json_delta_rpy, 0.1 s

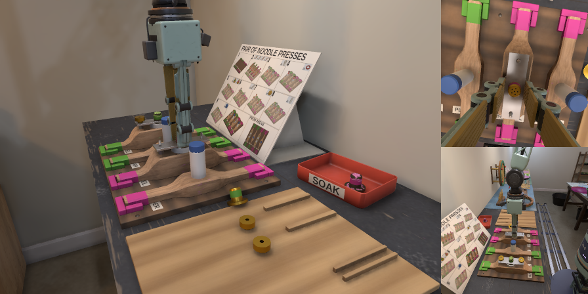R 599 -34 91, 0 0 -100, 1 -100 0, 35. Camera 398 -697 329, 38 85 -37, 90 -42 -3

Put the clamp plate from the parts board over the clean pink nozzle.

{"arm": {"grip": 0.26}}
